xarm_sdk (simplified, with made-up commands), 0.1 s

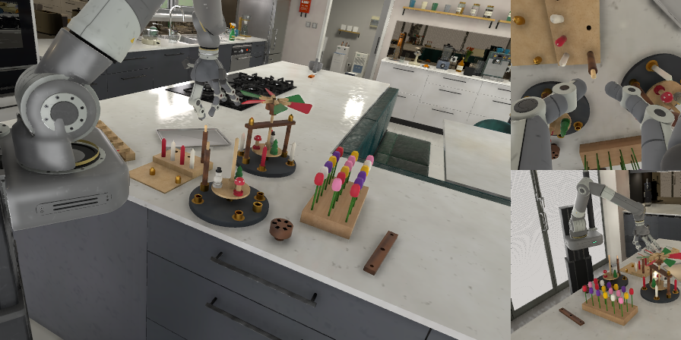R 532 320 212, 7 3 -100, 93 36 8, 23, tips 0 -24 176, 30 124 158, 0 22 178, -30 124 157. Base. Camera -23 -698 569, 56 71 -43, 82 -56 14
arm.set_servo_cartesian([532.0, 320.2, 212.3, 175.4, 0.1, 110.9])
arm.set_gripper_position(131)
arm.move_thumb(0.0, -24.4, 175.8)
arm.move_index(30.3, 123.8, 157.8)
arm.move_middle(0.0, 22.3, 178.0)
arm.move_ring(-30.3, 124.3, 157.2)
base.move(0.0, 0.0, 0.0)

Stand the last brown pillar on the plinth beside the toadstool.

arm.set_servo_cartesian([531.5, 319.7, 207.1, 174.9, -0.1, 110.8])
arm.set_gripper_position(132)
arm.move_thumb(0.0, -24.5, 175.8)
arm.move_index(30.3, 125.2, 157.2)
arm.move_middle(0.0, 22.3, 178.1)
arm.move_ring(-30.3, 124.2, 157.3)
